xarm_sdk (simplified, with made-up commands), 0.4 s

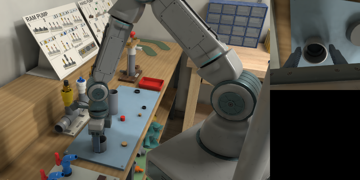R 414 220 824, 0 0 -100, 71 -70 0, 69. Base. Camera -204 589 1433, 67 -57 -48, -64 -77 4
arm.set_servo_cartesian([414.2, 219.7, 823.6, -179.7, 0.0, 45.2])
arm.set_gripper_position(532)
base.move(0.0, 0.0, 0.0)

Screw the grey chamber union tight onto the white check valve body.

arm.set_servo_cartesian([415.2, 219.7, 836.3, -179.7, 0.0, 47.7])
arm.set_gripper_position(345)
